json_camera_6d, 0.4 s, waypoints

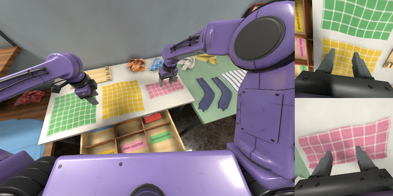R 118 -97 636, 1 53 85, -94 29 -17, 60. L -270 1 505, 0 53 85, -29 -81 50, 46. Base. Camera 651, 0 -53 -85
{"right": {"position": [0.118, -0.097, 0.636], "rotation": [0.332, 0.801, -0.498, -0.943, 0.285, -0.170], "gripper": 0.060}, "left": {"position": [-0.270, 0.001, 0.505], "rotation": [-0.958, 0.244, -0.152, -0.288, -0.814, 0.504], "gripper": 0.046}, "base": [0.000, 0.000, 0.000]}

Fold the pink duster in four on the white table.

{"right": {"position": [0.116, -0.080, 0.661], "rotation": [0.332, 0.801, -0.498, -0.943, 0.285, -0.170], "gripper": 0.060}, "left": {"position": [-0.270, 0.001, 0.505], "rotation": [-0.958, 0.244, -0.152, -0.288, -0.814, 0.504], "gripper": 0.046}, "base": [0.000, 0.000, 0.000]}
